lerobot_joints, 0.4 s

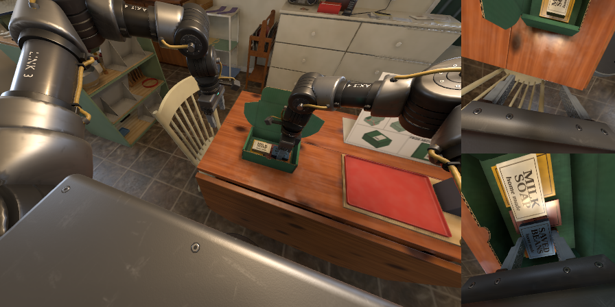R joints 99 1 -117 80 -65 14 80, 552 -42 791, 0 0 -100, 100 1 0, 51. L joints 114 34 -114 106 -67 11 72, 546 236 911, 13 -9 -99, -99 -1 -13, 87. Torso joints 632. Base. Head 20 55. Camera 118 25 1317, 54 20 -81, 34 -94 0
{"right_j1.pos": 99.0, "right_j2.pos": 0.9, "right_j3.pos": -116.6, "right_j4.pos": 80.0, "right_j5.pos": -65.2, "right_j6.pos": 13.5, "right_j7.pos": 79.7, "right_grip.pos": 47, "left_j1.pos": 114.2, "left_j2.pos": 34.3, "left_j3.pos": -114.1, "left_j4.pos": 106.3, "left_j5.pos": -67.5, "left_j6.pos": 10.8, "left_j7.pos": 71.9, "left_grip.pos": 79, "t1.pos": 631.6, "forward.pos": 0.0, "left.pos": 0.0, "turn_left.pos": 0.0, "pan.pos": 20.1, "tilt.pos": 54.5}

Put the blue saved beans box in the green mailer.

{"right_j1.pos": 98.9, "right_j2.pos": 0.9, "right_j3.pos": -116.6, "right_j4.pos": 79.9, "right_j5.pos": -65.2, "right_j6.pos": 13.5, "right_j7.pos": 79.7, "right_grip.pos": 60, "left_j1.pos": 114.2, "left_j2.pos": 34.3, "left_j3.pos": -114.1, "left_j4.pos": 106.2, "left_j5.pos": -67.5, "left_j6.pos": 10.9, "left_j7.pos": 71.9, "left_grip.pos": 43, "t1.pos": 631.5, "forward.pos": 0.0, "left.pos": 0.0, "turn_left.pos": 0.0, "pan.pos": 20.1, "tilt.pos": 54.5}
